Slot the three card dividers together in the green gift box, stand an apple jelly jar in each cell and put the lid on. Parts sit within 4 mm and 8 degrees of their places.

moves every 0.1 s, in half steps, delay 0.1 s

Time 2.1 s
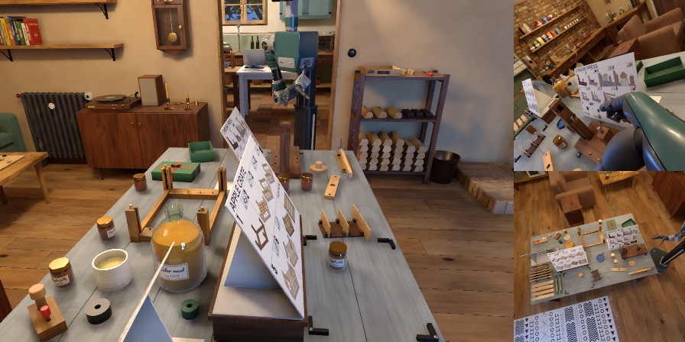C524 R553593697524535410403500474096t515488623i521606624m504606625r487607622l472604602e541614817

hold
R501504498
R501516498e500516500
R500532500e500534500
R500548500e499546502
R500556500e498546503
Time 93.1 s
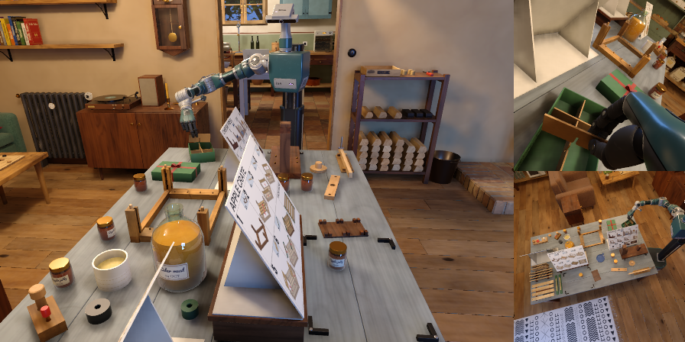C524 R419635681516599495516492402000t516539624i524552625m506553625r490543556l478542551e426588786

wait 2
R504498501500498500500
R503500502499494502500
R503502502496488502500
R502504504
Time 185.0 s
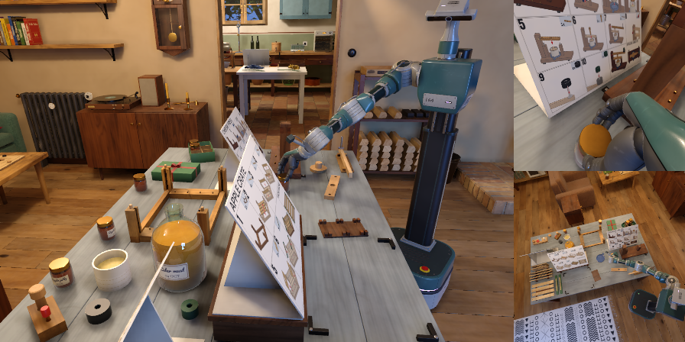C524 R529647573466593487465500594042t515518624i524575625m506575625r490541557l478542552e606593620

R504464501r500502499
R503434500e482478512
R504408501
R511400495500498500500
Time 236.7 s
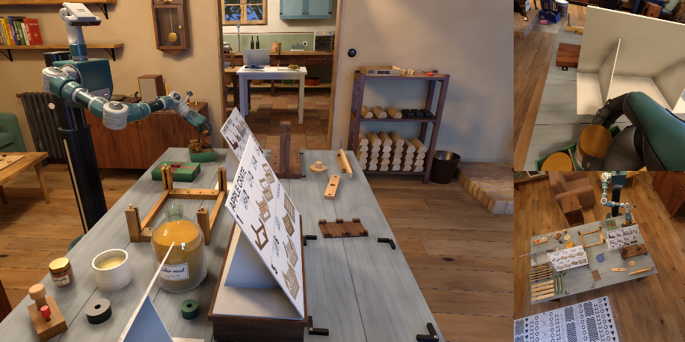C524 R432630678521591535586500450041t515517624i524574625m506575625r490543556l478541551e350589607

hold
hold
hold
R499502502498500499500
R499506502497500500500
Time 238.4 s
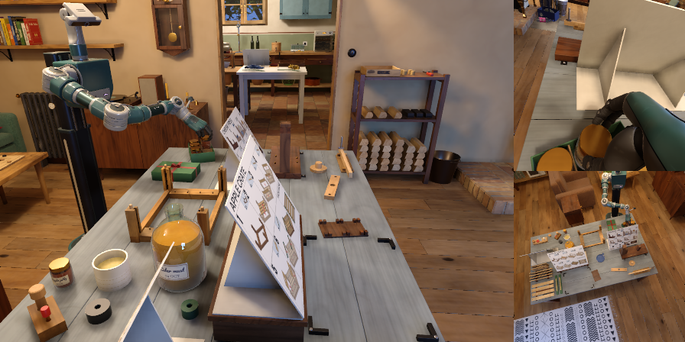C524 R433637678521592532586498450041t515517624i524574625m506575625r490543556l478541551e349591609

R499510502
R499510502
R499510502
R499510502
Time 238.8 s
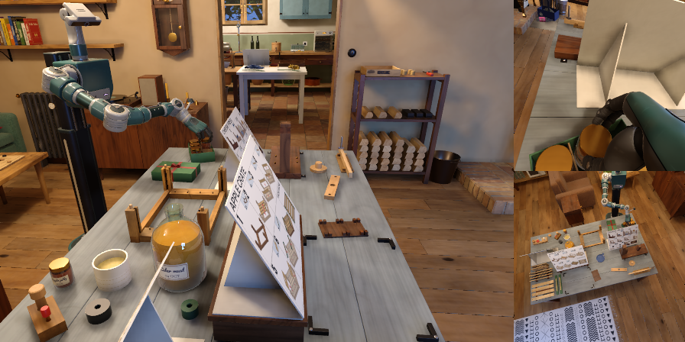C524 R433640678521592532586498450041t515517624i524574625m506575625r490543556l478541551e349593609

R499510502
R496510502
R497510500
R499510502
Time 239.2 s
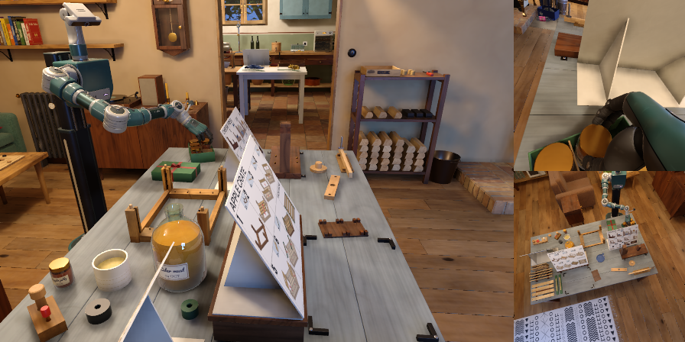C524 R433642678521592532586498450041t515517624i524574625m506575625r490543556l478541551e348594609

R500510500
R499510502
R497510500
R498508503
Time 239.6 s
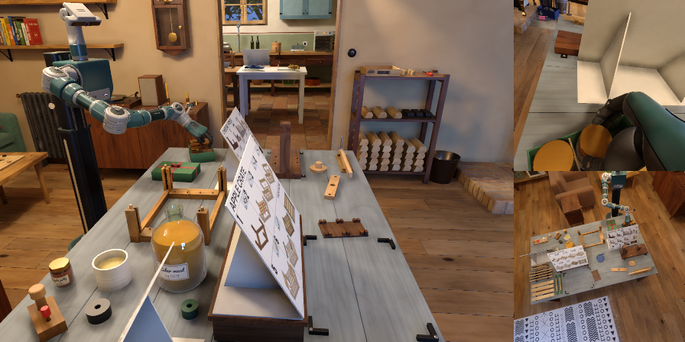C524 R433645678521592532586498450041t515517624i524574625m506575625r490543556l478541551e348595610

R499506502
hold
R497504500
R499498502
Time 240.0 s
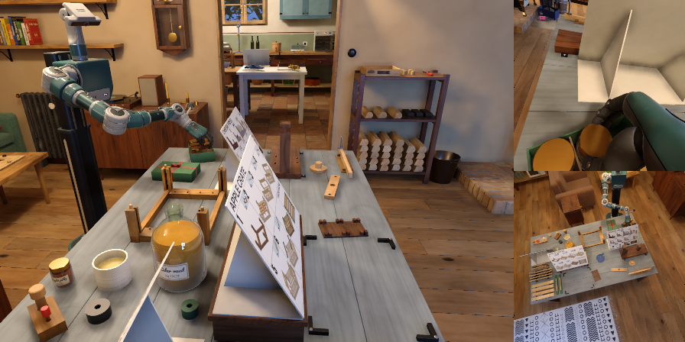C524 R433646678521592533586498450041t515517624i524574625m506575625r490543556l478541551e348596610

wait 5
R497500500t500512498i500494499m500494498
Rt500501500i500499500m500499500
Rt500499500i500501500m500501500
Rt500499500i499502500m500502500
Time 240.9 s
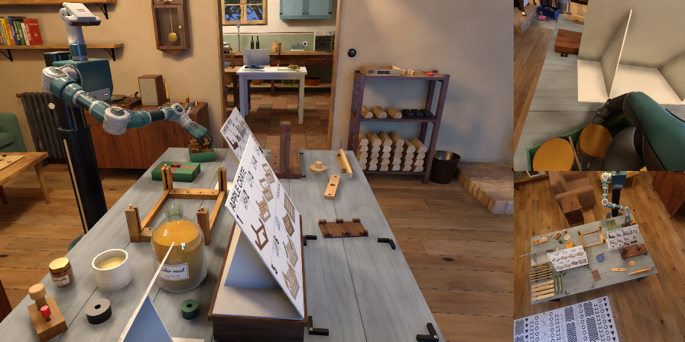C524 R433646678521592533586498450044t515516625i524575625m506575626r490543556l478541551e348596610

Rt500498500i500502500m500502500
Rt500498500i500502500m500502500
Rt500493500i500507500m500507500r500499502l500499502
Rt500494500i500507500m500507500r500498506l500498505
Rt500496500r500499504l500499504
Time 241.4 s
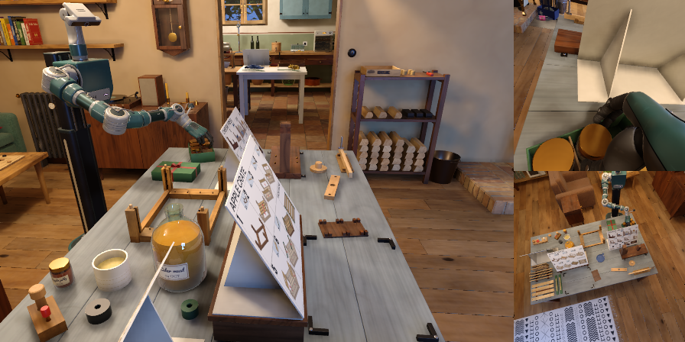C524 R433646678521592532586498450055t515511625i524581625m506581626r490542557l478541552e348596610

Rt500499500r500497504l501498503
R499488502r500498504l501499504
R499468502
R494446491500504500500l500501503
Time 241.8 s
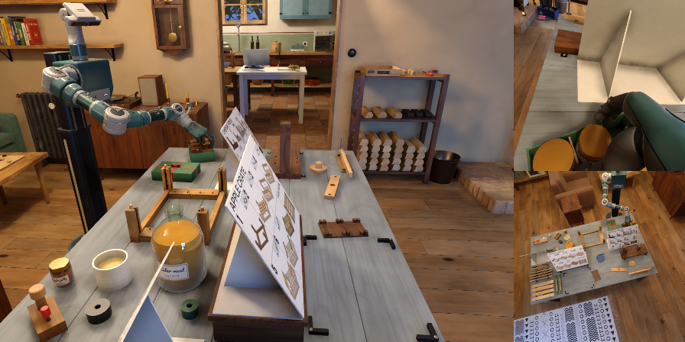C524 R433644678521592532586498450060t515509625i524584625m506584625r490539563l479538557e348596610

R481434472500510500500r500500502
R466440444500518500500r500501501e487478449
R451466421500524500500r500501501e472490436
R443488408500530500500e460502432
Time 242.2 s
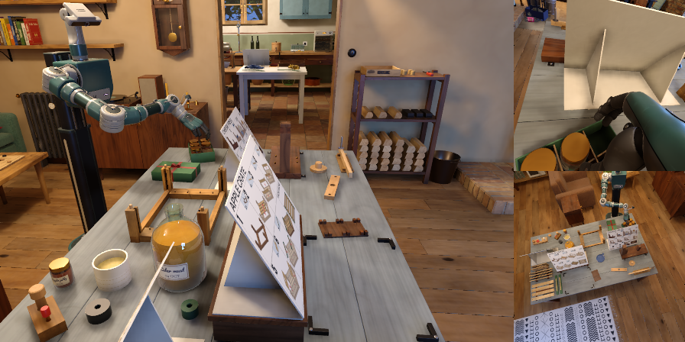C524 R428633670524592531582498442060t515509625i524584625m506584625r490540565l478539559e347592604

R439498403502532501500e452508433
R441500401502532501500e449508437
R439502400499532502500e445508439
R439502403499532502500e445506443
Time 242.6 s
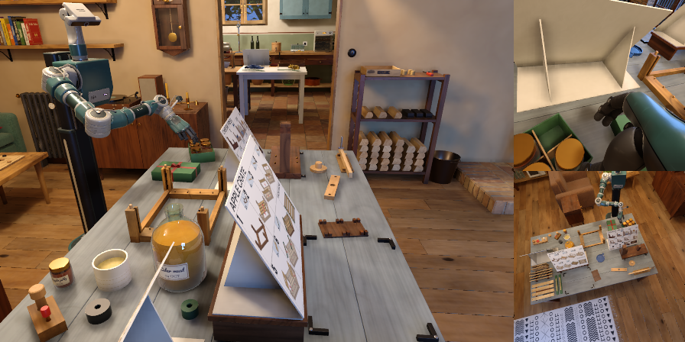C524 R417632649530592526567499426060t515509625i524584625m506584625r490540566l478539560e338593590

R439500403500532500500e442502446
R441500401500534500500e440500447
R441500401499534502500e440498450
R441500404499532502500e438496453
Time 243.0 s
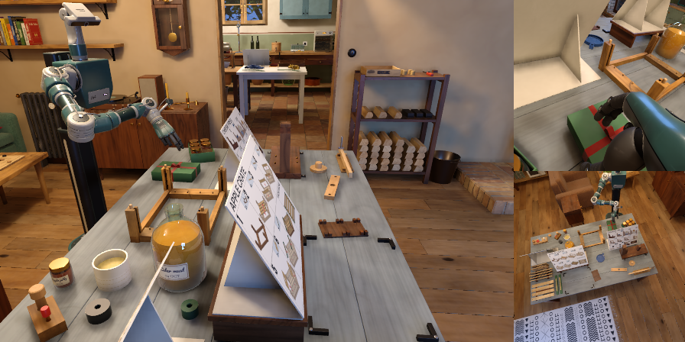C524 R406632628535592518548499412060t515509625i524584625m506584625r490540566l478539560e326593578

R441500404499530502500e434494455
R441500404500530500500e430490457
R438500404500532500500e429488459
R437500406500530500500e428486463
